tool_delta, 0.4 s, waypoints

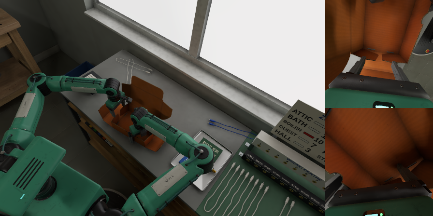R -85 1072 581, -2 100 -1, 88 2 47, 109. L -221 1002 718, 3 100 3, -55 4 -84, 78. Base. Camera 1888, 3 80 59, 100 -4 0

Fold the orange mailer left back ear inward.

R501501516507499500501 L499499516497499500480 B500500500
